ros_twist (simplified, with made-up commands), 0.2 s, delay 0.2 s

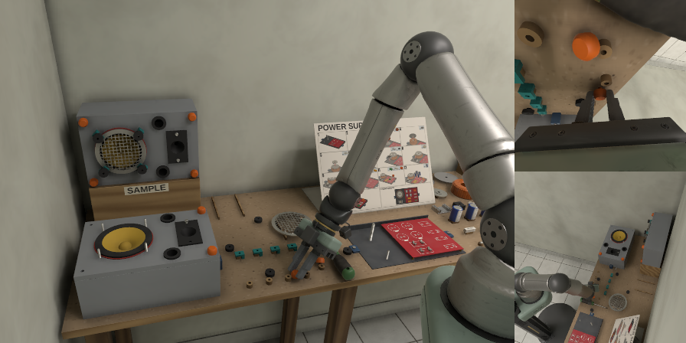R 407 -147 24, 36 50 -79, -80 59 0, 20. Base. Camera 295 597 670, 26 -85 -45, -95 -31 4

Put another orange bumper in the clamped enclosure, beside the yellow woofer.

twist: {linear: {x: 0.007, y: 0.002, z: 0.080}, angular: {x: 0.00, y: 0.00, z: 0.00}}
gripper: {position: 0.000}
cmd_vel: {linear: {x: 0.000, y: 0.000}, angular: {z: 0.00}}
